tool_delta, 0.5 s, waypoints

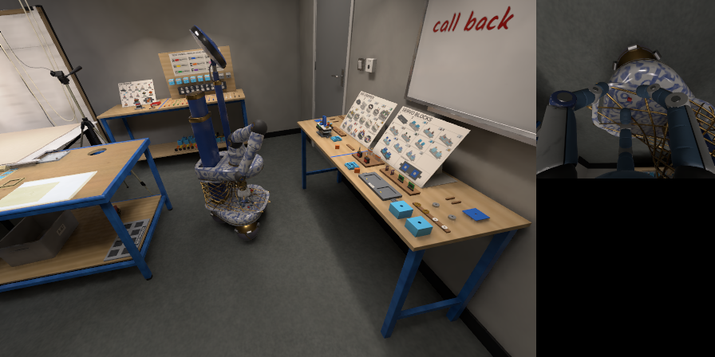R -241 977 1262, 1 99 15, -89 -6 45, 43, tips 0 -36 147, 23 13 147, -23 13 147. Base. Camera 1392, -5 53 85, 100 9 0

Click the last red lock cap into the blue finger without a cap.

R488510507500499503483t500513500i496498500m503499500 B500500500
